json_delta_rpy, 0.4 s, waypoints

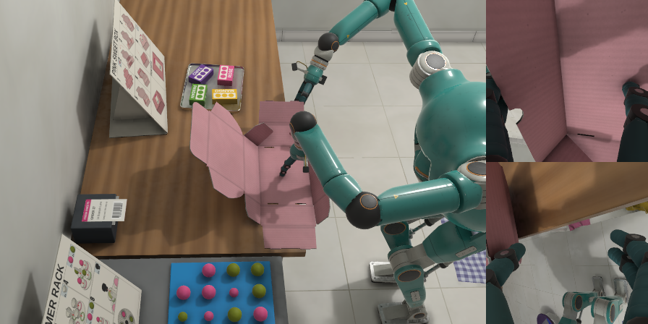R 496 -278 832, 41 51 -76, -14 -79 -60, 99, tips 0 -59 146, 12 58 147, -12 58 146. L 501 24 829, -17 -10 -98, 98 -13 -16, 126, tips 0 76 145, 12 -74 146, -12 -74 147. Base. Camera 780 1123 2094, -5 -67 -74, -100 4 3

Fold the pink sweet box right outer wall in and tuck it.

{"right": {"position": {"x": 21.4, "y": 38.1, "z": 43.0}, "rotation": {"roll": 2.0, "pitch": 0.9, "yaw": 14.6}, "grip": 0.80, "thumb": {"thumb_x": 0.0, "thumb_y": 0.0, "thumb_z": -0.2}, "index": {"index_x": 0.0, "index_y": 0.4, "index_z": -0.1}, "middle": {"middle_x": 0.0, "middle_y": 0.4, "middle_z": 0.0}}, "left": {"position": {"x": 0.7, "y": 0.5, "z": -8.0}, "rotation": {"roll": 0.3, "pitch": 1.9, "yaw": -0.1}, "grip": 0.94, "thumb": {"thumb_x": 0.0, "thumb_y": -2.9, "thumb_z": 0.9}, "index": {"index_x": 0.0, "index_y": 4.5, "index_z": 1.9}, "middle": {"middle_x": 0.0, "middle_y": 0.8, "middle_z": 0.1}}}
